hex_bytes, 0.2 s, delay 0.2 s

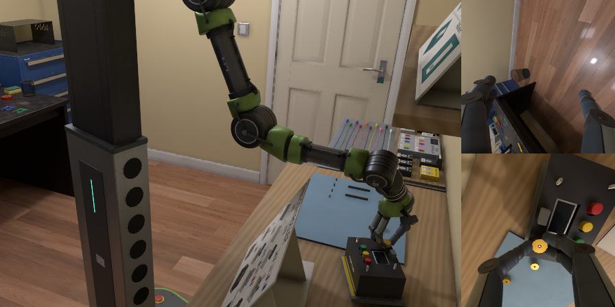R 444 669 948, -1 100 0, -96 -1 -28, 15, tips 0 -16 144, 12 15 146, -12 16 146. L -613 703 1833, 5 74 67, -12 67 -73, 126, tips 0 75 145, 12 -74 147, -12 -74 147. Base. Camera 1620, 1 41 91, 100 -3 0

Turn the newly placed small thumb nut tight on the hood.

8018027CB805805793DE08007A6819800846813800853814800800800800800800000800800800800800800800800800800800800
